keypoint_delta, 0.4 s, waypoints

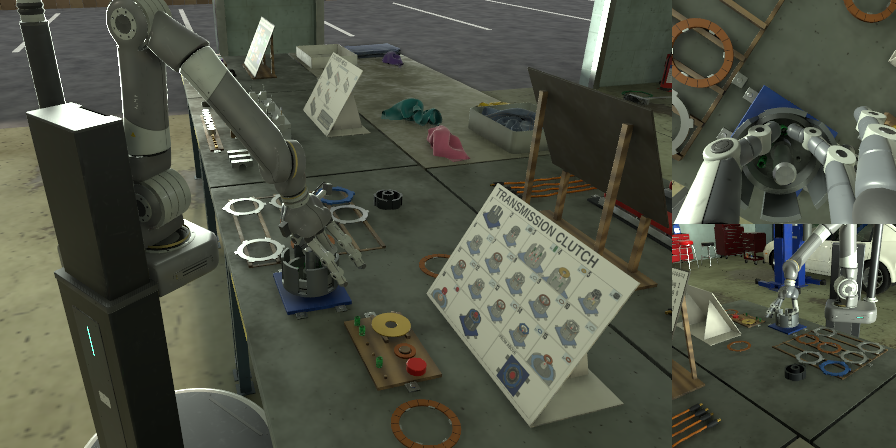R -38 675 1164, 27 94 22, 72 -5 -69, 7, tips 0 -16 175, 30 100 175, 0 14 177, -30 95 176. Base. Camera 1601, 0 45 89, 100 0 0

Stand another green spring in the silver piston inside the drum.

R499502500506499495495500505t500506498i500500500m500490496r500500500 B500500500
